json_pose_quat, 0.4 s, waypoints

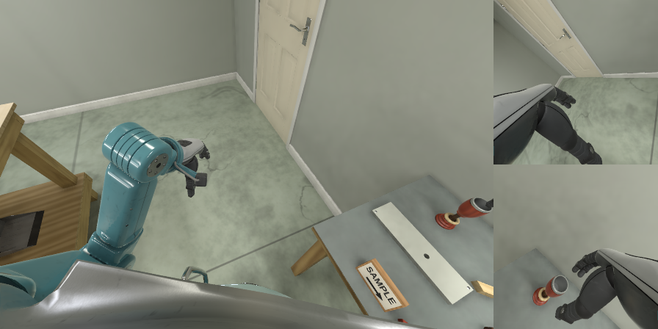R 453 -615 218, 0 0 -100, 55 -83 0, 70, tips 15 5 125, 24 89 126, 7 90 125. L 368 180 268, 0 0 -100, -100 0 0, 96, tips 15 12 123, 21 -106 124, 4 -106 125. Base. Camera 107 12 676, 60 10 -80, 16 -99 0
{"right": {"position": [0.453, -0.615, 0.218], "rotation": [0.001, 0.957, 0.290, 0.001], "gripper": 0.070, "thumb": [0.015, 0.005, 0.125], "index": [0.024, 0.089, 0.126], "middle": [0.007, 0.090, 0.125]}, "left": {"position": [0.368, 0.180, 0.268], "rotation": [0.000, 0.707, -0.707, 0.000], "gripper": 0.096, "thumb": [0.015, 0.012, 0.123], "index": [0.021, -0.106, 0.124], "middle": [0.004, -0.106, 0.125]}, "base": [0.000, 0.000, 0.000]}

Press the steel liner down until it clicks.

{"done": true}
